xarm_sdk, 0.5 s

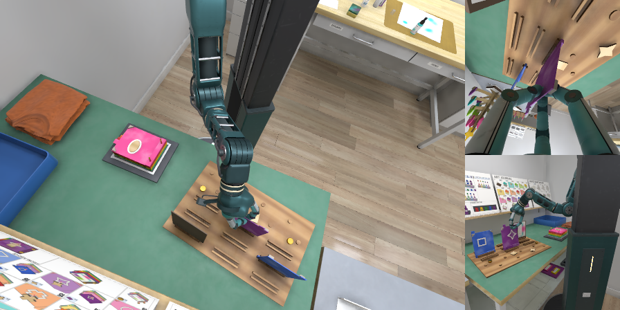R 38 460 166, -35 30 -88, -72 -69 5, 0, tips 0 -9 152, 6 3 151, -6 3 151. Base. Camera 215 558 863, -25 -39 -89, -95 26 15
arm.set_servo_cartesian([37.6, 459.9, 166.3, 176.6, 27.6, -47.7])
arm.set_gripper_position(0)
arm.move_thumb(0.0, -9.0, 152.4)
arm.move_index(5.6, 3.2, 150.8)
arm.move_middle(-5.6, 3.2, 151.4)
base.move(0.0, 0.0, 0.0)

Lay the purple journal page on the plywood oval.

arm.set_servo_cartesian([65.8, 433.8, 190.9, 167.0, 32.9, -58.6])
arm.set_gripper_position(182)
arm.move_thumb(0.0, 18.9, 133.0)
arm.move_index(-22.5, -12.8, 126.8)
arm.move_middle(22.4, -14.8, 125.4)
base.move(0.3, -0.1, 0.0)
